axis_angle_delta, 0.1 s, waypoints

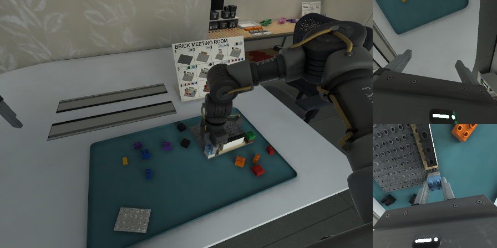R 500 -214 56, 0 0 -100, -99 -15 0, 30. L 449 320 307, 0 0 -100, -90 43 0, 110. Base. Camera 129 -20 582, 69 -18 -70, -25 -97 0

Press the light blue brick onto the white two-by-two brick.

right position: 0.0 0.0 -0.4; rotation: -0.14 0.11 -0.98 0.8; gripper: 0.0
left position: 0.0 0.0 0.0; rotation: 0.17 0.17 -0.97 0.2
base: 0.0 0.0 0.0
